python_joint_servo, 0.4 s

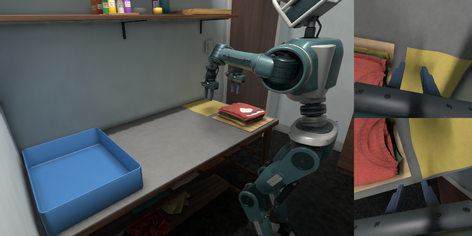R joints 74 53 -80 102 76 -88 -30, 473 -259 135, 6 -2 -100, 98 -20 7, 37. L joints 98 -9 -125 52 -65 63 134, 558 -54 125, 11 -2 -99, 98 -18 11, 35. Torso joints 409. Base. Camera -189 1084 570, 62 -68 -40, -75 -66 -4
right.servo_j([1.291, 0.926, -1.398, 1.782, 1.334, -1.529, -0.525])
right.gripper.move(0.037)
left.servo_j([1.712, -0.158, -2.176, 0.914, -1.126, 1.107, 2.341])
left.gripper.move(0.035)
torso.move(0.409)
base.move(0.000, 0.000, 0.000)

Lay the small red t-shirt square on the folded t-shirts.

right.servo_j([1.304, 0.921, -1.417, 1.613, 1.327, -1.473, -0.695])
right.gripper.move(0.033)
